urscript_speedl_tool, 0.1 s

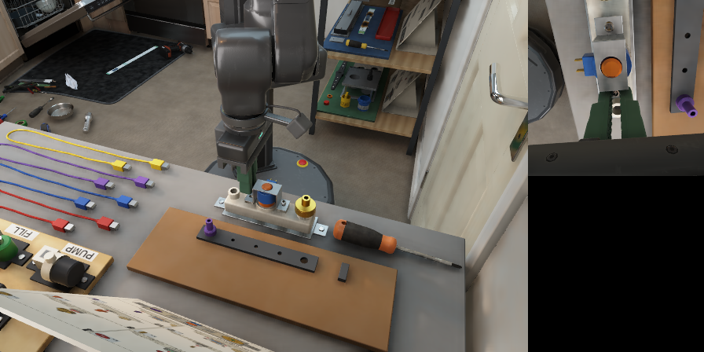R -29 457 485, 0 100 0, -35 0 -94, 8. Camera 527, 0 67 74, 100 0 0

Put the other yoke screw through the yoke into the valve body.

speedl(in_tool([0.006, 0.002, 0.042, 0.00, 0.00, 0.00]), a=5)
rq_move(241)
